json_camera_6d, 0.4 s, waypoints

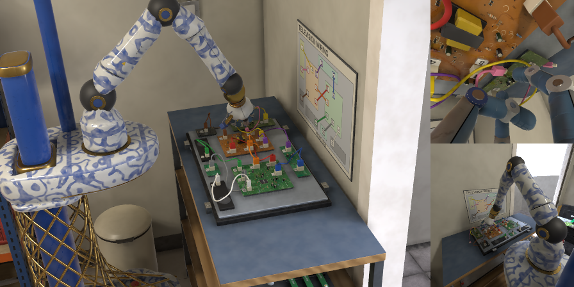R 107 -70 2131, 22 49 85, -37 -76 53, 33, tips 0 28 102, 20 11 146, -20 11 147. Base. Camera 1053, -6 -87 -49
{"arm": {"position": [0.107, -0.070, 2.131], "rotation": [-0.904, 0.427, -0.012, -0.367, -0.761, 0.534], "gripper": 0.033, "thumb": [0.000, 0.028, 0.102], "index": [0.020, 0.011, 0.146], "middle": [-0.020, 0.011, 0.147]}, "base": [0.000, 0.000, 0.000]}

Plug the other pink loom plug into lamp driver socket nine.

{"arm": {"position": [0.113, -0.054, 2.143], "rotation": [-0.899, 0.439, 0.006, -0.365, -0.756, 0.543], "gripper": 0.033, "thumb": [0.000, 0.028, 0.102], "index": [0.019, 0.011, 0.146], "middle": [-0.019, 0.011, 0.147]}, "base": [0.000, 0.000, 0.000]}
